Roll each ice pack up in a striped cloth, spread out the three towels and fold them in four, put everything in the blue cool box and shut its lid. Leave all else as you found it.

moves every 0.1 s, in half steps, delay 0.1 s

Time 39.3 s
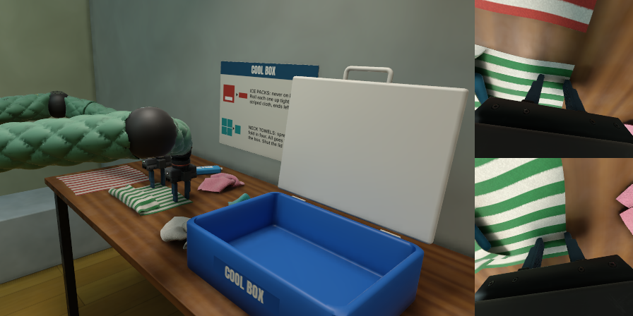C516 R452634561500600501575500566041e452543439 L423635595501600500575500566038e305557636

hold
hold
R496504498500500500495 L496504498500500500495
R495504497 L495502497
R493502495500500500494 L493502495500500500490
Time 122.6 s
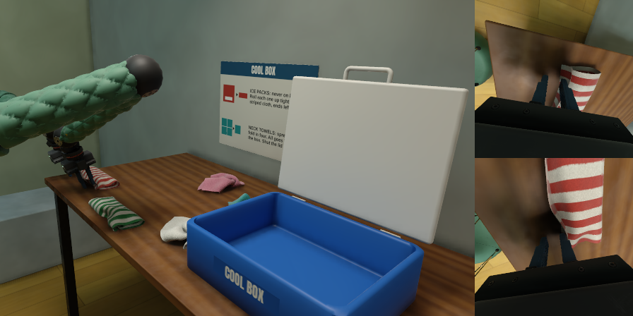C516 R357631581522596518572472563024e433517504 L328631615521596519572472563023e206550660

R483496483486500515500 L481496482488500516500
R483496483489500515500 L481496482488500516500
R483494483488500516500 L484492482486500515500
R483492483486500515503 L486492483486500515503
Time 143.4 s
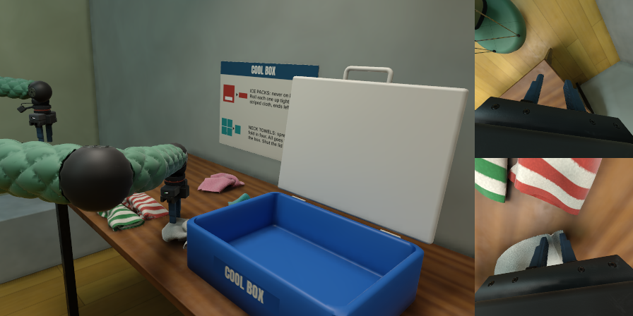C516 R454634516500600500525500597023e441555393 L298598621499600500517500599040e176539650

R499502498
R499502498500500500495
hold
hold
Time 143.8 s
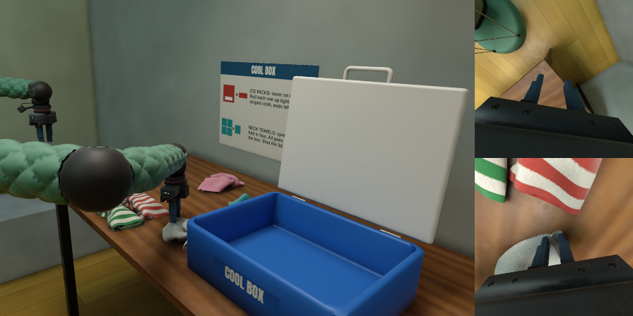C516 R454634516501600500525500597019e441555392 L298598621499600500517500599040e176539650

hold
R497500500500500500495
R497502500
hold
hold
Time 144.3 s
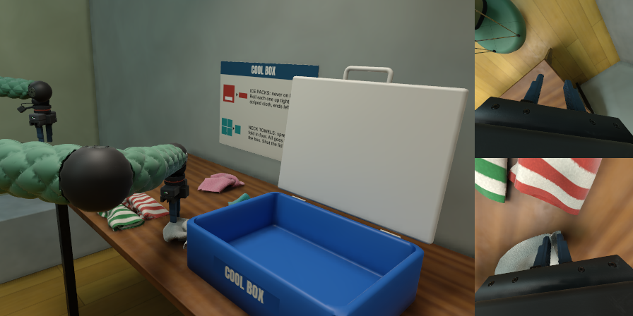C516 R454634516501600500525500597014e441555393 L298598621499600500517500599040e176539650

R499502498500500500495
hold
hold
hold
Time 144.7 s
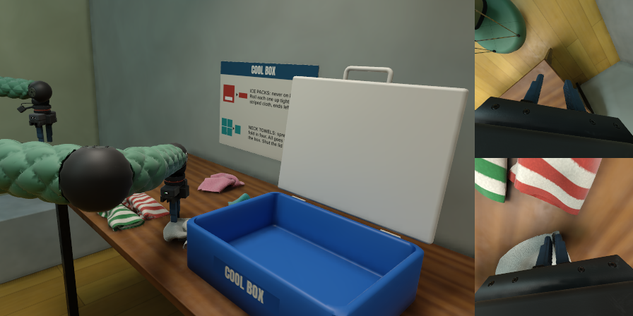C516 R454634516501600500525500597008e441555392 L298598621499600500517500599040e176539650

R497500500500500500497
hold
R499502498500500500503
hold
R497502500500500500495
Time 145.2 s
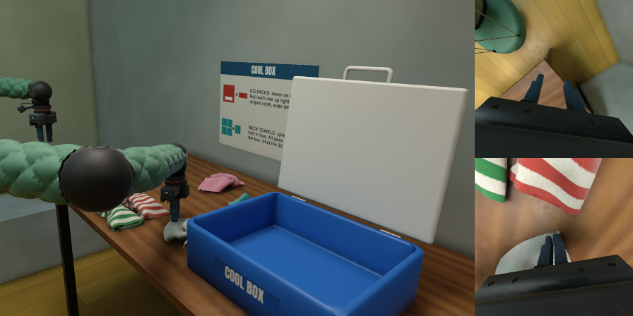C516 R454634516500600500525500597005e441555392 L298598621499600500517500599040e176539650

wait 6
R499500498
hold
R499502498
hold
hold
hold
hold
R500492497
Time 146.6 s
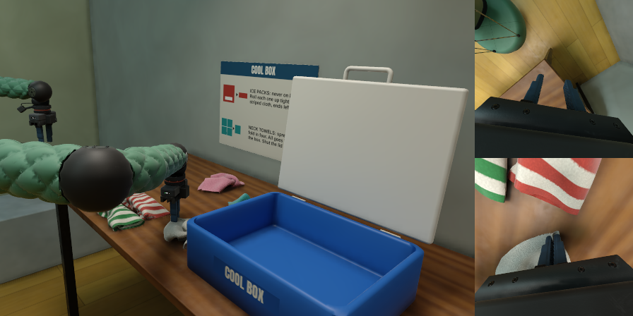C516 R454634516500600500525500597004e441555393 L298598621499600500517500599040e176539650

R503482497
R506466498500502500500
R507452499500504500500
R509446498500504500500
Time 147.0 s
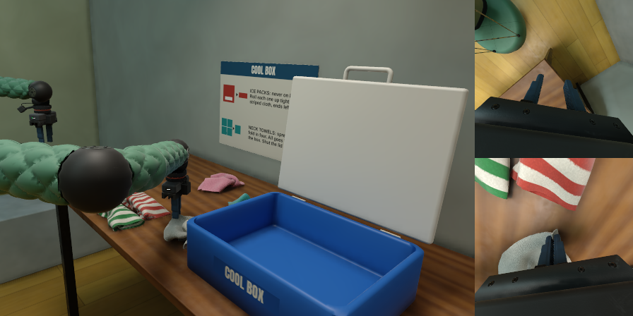C516 R456630516500600500526500597004e441555392 L298598621499600500517500599040e176539650

R510444499500504500500
R508442501500504500500
R508440503500504500500e505482515
R508438506502504499500e503476513
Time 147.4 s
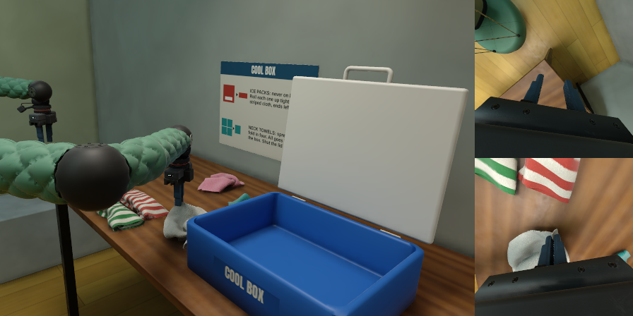C516 R458618516500600500529500596004e440553391 L298598621499600500517500599040e176539650

R508434509502506499500
R508428512503508495500
R509424513505510493500
R510420515508510493500
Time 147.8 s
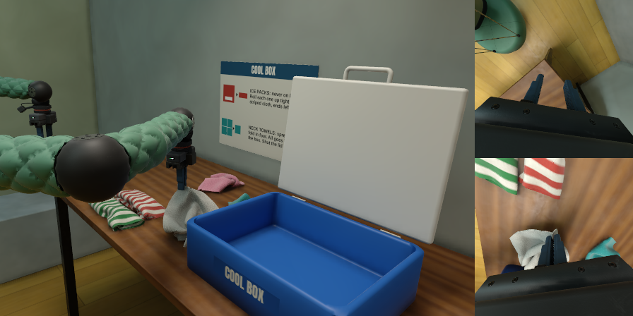C516 R460605518502600502533497594004e440550391 L298598621499600500517500599040e176539650

R512416516508510493500
R513412518508510493500
R514412519508510493500e504464520
R514412519506510492500e505464524
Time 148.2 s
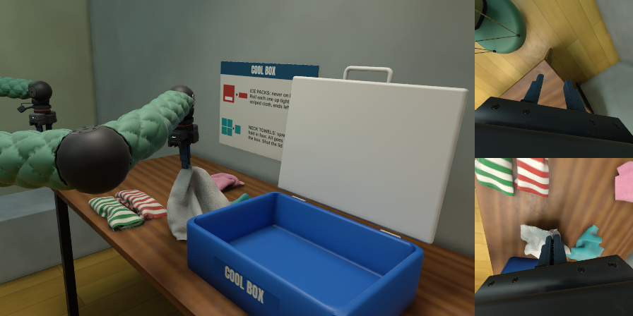C516 R464587522507599507540491591004e441546393 L298598621499600500517500599040e176539650

R514412519508510491500e505468524
R513416521508510493500
R511416519508510493500
R510422518509510492500
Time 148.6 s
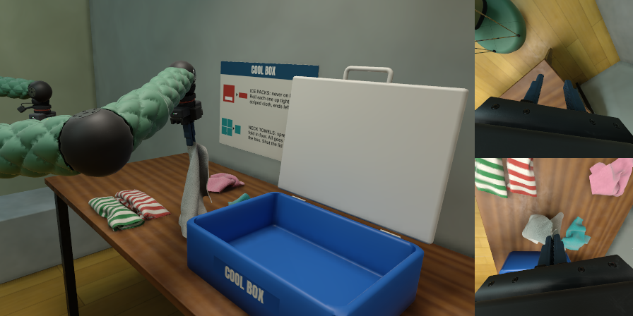C516 R467570526512599512545484588004e441540396 L298598621499600500517500599040e176539650

R506422522509512492500
R495424531509512492500e505464533
R484422543509510492500e504454541
R472420553510510494500e505450549
